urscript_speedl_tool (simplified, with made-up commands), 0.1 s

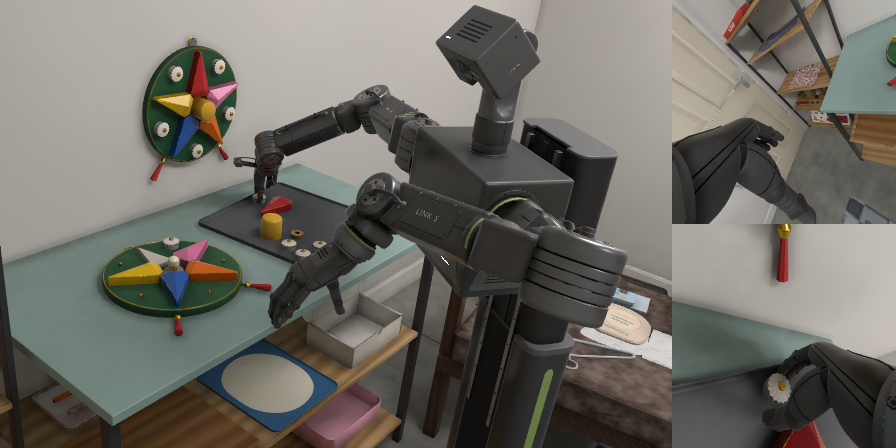R -128 808 1780, 0 100 0, -11 0 99, 46, tips 12 10 105, 20 69 106, 6 69 106, -8 34 56, -18 33 50. L 18 573 870, 0 100 0, 95 0 30, 81, tips 13 10 103, 18 -89 104, 3 -90 105, -11 -90 102, -24 -88 86. Base. Camera 831, 5 44 90, 99 -10 0

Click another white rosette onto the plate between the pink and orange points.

right: speedl(in_tool([0.003, 0.001, 0.009, 0.00, 0.00, 0.00]), a=5)
right: rq_move(109)
right: set_thumb([0.000, 0.000, 0.000])
right: set_index([0.000, 0.000, 0.000])
right: set_middle([0.000, 0.000, 0.000])
right: set_ring([0.000, 0.000, 0.000])
right: set_little([0.000, 0.000, 0.000])
left: speedl(in_tool([0.000, 0.000, 0.000, 0.00, 0.00, 0.00]), a=5)
left: rq_move(0)
left: set_thumb([0.000, 0.000, 0.000])
left: set_index([0.000, 0.000, 0.000])
left: set_middle([0.000, 0.000, 0.000])
left: set_ring([0.000, 0.000, 0.000])
left: set_little([0.000, 0.000, 0.000])
set_base([0.000, 0.000, 0.00])
